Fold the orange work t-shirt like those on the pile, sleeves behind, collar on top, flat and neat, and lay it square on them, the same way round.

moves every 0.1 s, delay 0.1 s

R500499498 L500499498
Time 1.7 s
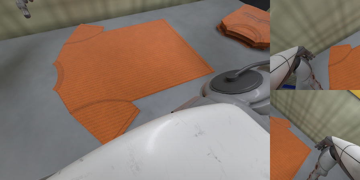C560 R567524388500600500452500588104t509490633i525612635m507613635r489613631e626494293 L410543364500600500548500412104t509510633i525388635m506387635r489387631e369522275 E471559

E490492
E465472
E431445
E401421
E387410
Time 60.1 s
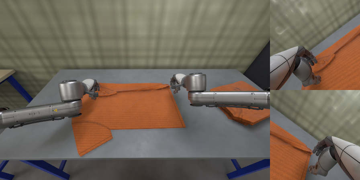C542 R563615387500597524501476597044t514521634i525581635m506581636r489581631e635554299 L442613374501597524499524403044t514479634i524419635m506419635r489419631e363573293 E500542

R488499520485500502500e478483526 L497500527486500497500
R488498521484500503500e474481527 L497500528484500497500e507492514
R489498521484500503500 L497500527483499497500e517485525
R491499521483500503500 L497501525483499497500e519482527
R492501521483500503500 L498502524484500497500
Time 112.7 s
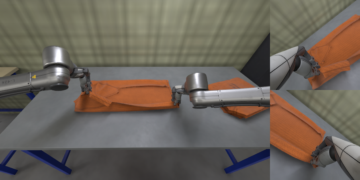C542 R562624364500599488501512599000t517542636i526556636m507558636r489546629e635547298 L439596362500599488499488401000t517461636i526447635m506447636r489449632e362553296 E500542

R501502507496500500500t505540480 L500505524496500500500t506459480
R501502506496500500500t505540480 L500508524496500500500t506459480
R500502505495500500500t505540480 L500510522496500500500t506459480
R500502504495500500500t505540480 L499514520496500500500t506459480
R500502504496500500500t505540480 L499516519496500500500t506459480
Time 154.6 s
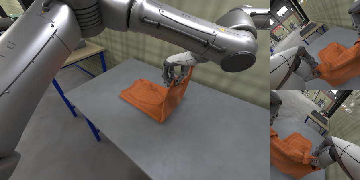C542 R573568383500600501423500564001t517539636i526554636m507558636r488552632e632509289 L540568344500600500576500435003t516466635i526448635m509446636r489448632e473502321 E500542

R508499492t505541480 L507499492t506458481 B507508500
R506498492t505541480 L506499492t506458481 B506508500
R505498493t505541480 L506499492t506458481 B506507500
R505499493t505541480 L506499493t506458481 B505507500
R505499494t505541480 L505499494t506458481 B505506500
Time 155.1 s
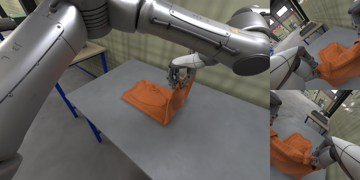C542 R577568380500600500424500565001t517539636i526554636m507558636r488552632e634510286 L544568340500600500576500435003t516466635i526448635m509446636r489448632e477502320 E500542

R505499495t505541480 L504499495t506458481 B504505500
R504498495t505541480e500497498 L503499495t506458481 B504505500
R503499495t505541480e500498498 L503499495t506458481 B504504500
R501498496t505541480 L502499496t506458481 B503504500
R501499497t505541480 L502499497t506458481 B502503500
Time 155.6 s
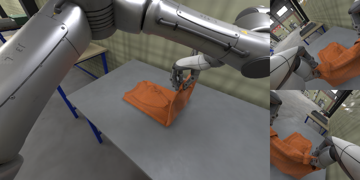C542 R580568377500600500424500564001t517539636i526554636m507558636r488552632e635509283 L546568338500600500576500435003t516466635i526448635m509446636r489448632e479502319 E500542

R501498497t505541480 L501499497t506458481 B502502500
R500498497t505541480 L500499497t506458481
R500499498t505541480 L500499498t506458481
Rt505541480 Lt506458481
Rt505541480 Lt506458481
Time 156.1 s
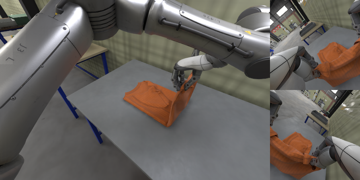C542 R581568377500600500424500565001t517539636i526554636m507558636r488552632e636510282 L547568337500600499576500435003t516466635i526448635m509446636r489448632e480502318 E500542

Rt505541480 Lt506458481
Rt505541480 Lt506458481
Rt505541480 Lt506458481
Rt505541480 Lt506458481
Rt505541480 Lt506458481
Rt505541480 Lt506458481
Rt505541480 Lt506458481
Rt505541480 Lt506458481
R498499499t505541480 L498499499t506458481
R494501503t505541480 L494501503t506458481e497497499
R488503508499500499500t505541480 L488503508499500499500t506458481e493490498
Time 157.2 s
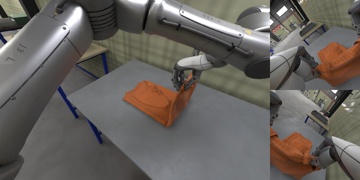C542 R581568377500600500424500564001t517539636i526554636m507558636r488552632e635510282 L547568337500600499576500435003t516466635i526448635m509446636r489448632e480502319 E500542

R483506514499500498500t505541480 L482506514499500498500t506458481e488485497
R479508517499500497500t505541480 L478508517499500498500t506458481e487483496
R478511517499500497500t505541480 L477510517499500498500t506458481e486486497
R478512517499500498500t505541480 L478511517499500498500t506458481e484495503
R479514516499500498500t505541480 L479514516498500498500t506458481
